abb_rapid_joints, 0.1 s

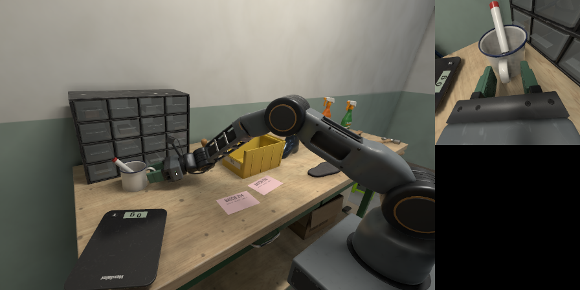R joints -21 59 76 113 49 43, 647 365 947, 39 89 -26, 92 -40 0, 47. Torso joints 512. Camera 21 543 1317, 75 -55 -38, -57 -82 5
MoveAbsJ [-21.1,59.2,75.6,113.3,48.5,42.6], vmax, fine, tool0;
g_MoveTo 47.0;
Set_torso [512.5];

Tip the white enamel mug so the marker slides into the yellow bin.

MoveAbsJ [-21.0,59.2,75.5,113.3,48.5,42.6], vmax, fine, tool0;
g_MoveTo 7.0;
